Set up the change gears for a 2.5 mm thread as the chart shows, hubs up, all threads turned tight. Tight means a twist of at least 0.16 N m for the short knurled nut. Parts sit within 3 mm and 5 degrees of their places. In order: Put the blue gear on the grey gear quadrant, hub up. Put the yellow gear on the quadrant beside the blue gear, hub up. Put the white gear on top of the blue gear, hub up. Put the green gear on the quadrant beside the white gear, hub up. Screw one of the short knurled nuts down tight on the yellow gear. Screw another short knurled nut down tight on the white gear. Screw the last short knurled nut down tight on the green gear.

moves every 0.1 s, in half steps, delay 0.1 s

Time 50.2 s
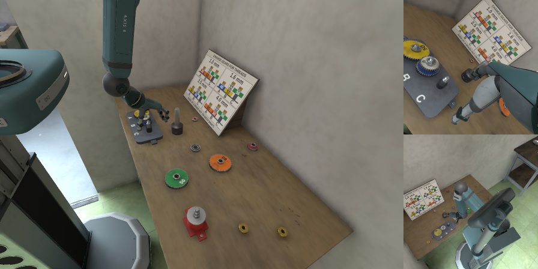C540 R465620404500600501577500564096t515489623i524603625m507605626e455479392

R561526396498536499500
R561526396498538499500
R561526396498538499500
R561526396498538499500
R558526401498534499500
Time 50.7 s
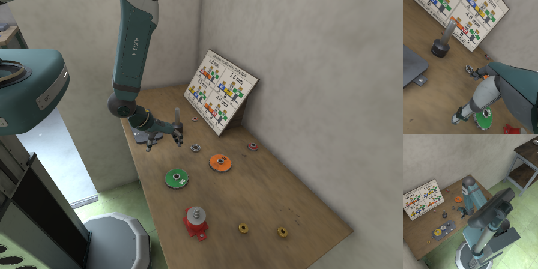C540 R480627378500600501593500536096t515489623i524603625m507605626e472487374

R553524408498532499500
R544518422498526499500
R535514437500520500500
R525510454500514500500
R518508469500510500500
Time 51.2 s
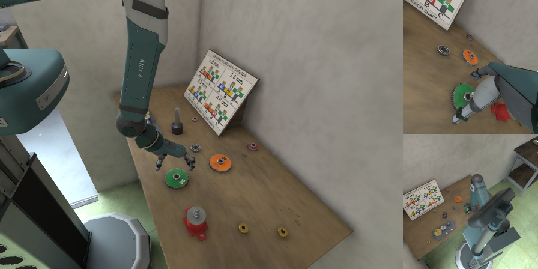C540 R491632359500600501599500513096t515489623i524603625m507605626e479492355

R509504482
hold
hold
hold
R501512498t500505501i500496500m500496499
R501526498i500496500
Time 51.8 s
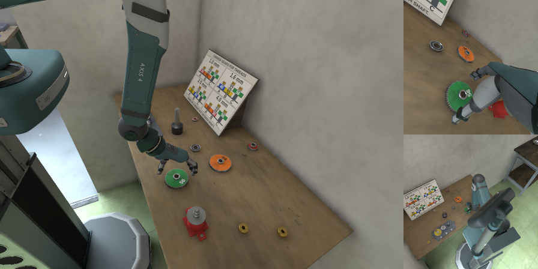C540 R493632356500600500599500510096t515489623i524603625m507605626e480493351

R501534498i500498500m500496500
R503532499t500509502i500502500m500498501
R501524498t500501500i500504498
R501516498t500505501i500505499m500497500
R500508500t500509501i500499500m500493500
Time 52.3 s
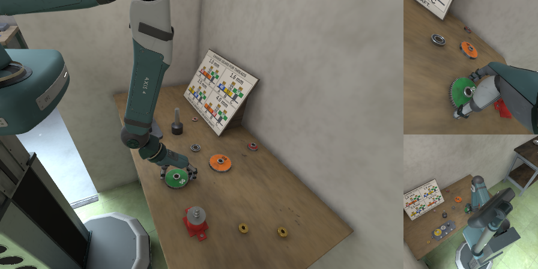C540 R493639356500600500599500510087t515497625i524598627m507600626e482500351

R500504500500500500500t500497500i500500499m500501500
Rt500495499
Rt500493498m500503500
Rt500501499i500495500m500496500
R500500500t500504500i500494500
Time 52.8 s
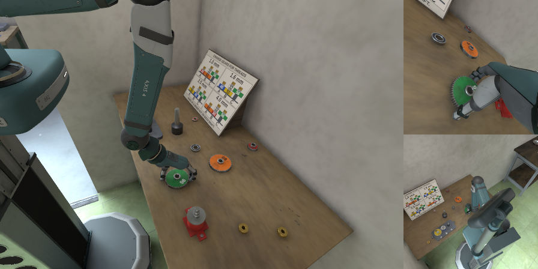C540 R494640356500600500599500510089t515494625i524599625m507598625e483501351

Rt500506500i500494500m500495500
Rt500506500i500495500m500495500
Rt500505500i500499500m500495500
Rt499500500m500495500
Rt500509501i500494501m500497500
Rt500518501i499490501m500493500
Rt501526500i499487501m500489500
hold
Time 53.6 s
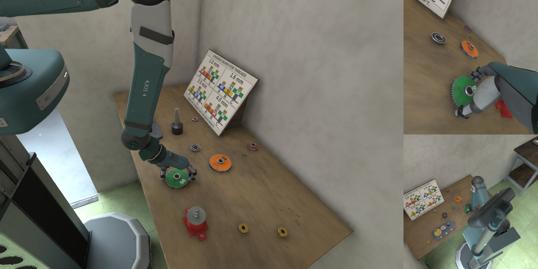C540 R493640356500600500599500510077t515501625i524593625m507593625e482501351

Ri499487500
R499498502t502523499
R495492508500496500500
R490482519500492500500
R480472535500488500500
R470462550500484500500
R462454566500478500500
